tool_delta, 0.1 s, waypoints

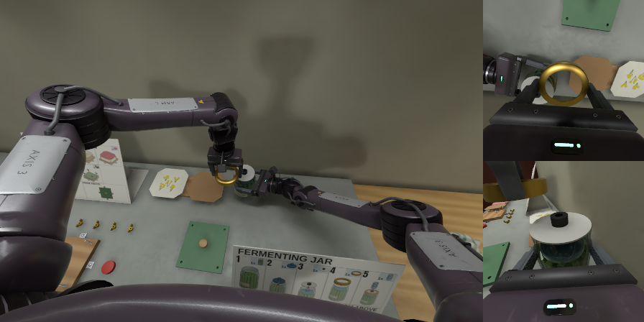R 9 659 434, -89 26 37, 39 0 92, 95. L -56 556 395, 0 100 0, -100 0 9, 92. Base. Head 6 50. Camera 1596, 0 77 63, 100 0 0

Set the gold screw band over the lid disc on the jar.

R500500500500500501490 L465453490500499474494 B501500500 E500499
